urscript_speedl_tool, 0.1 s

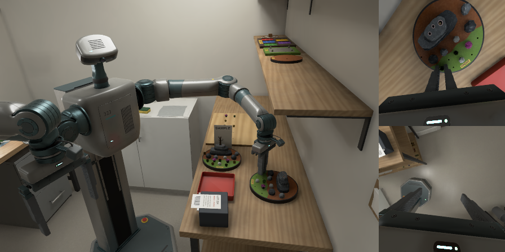R -332 458 480, 0 100 0, -55 0 -83, 128. L 302 745 982, 0 100 0, -73 0 -68, 15. Base. Camera 780, -3 44 90, 100 6 0

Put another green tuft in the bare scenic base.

speedl(in_tool([0.000, 0.000, 0.000, 0.00, 0.00, 0.00]), a=5) # right
rq_move(0) # right
speedl(in_tool([0.000, 0.000, 0.000, 0.01, -0.02, 0.00]), a=5) # left
rq_move(215) # left
set_base([0.000, 0.000, 0.00])
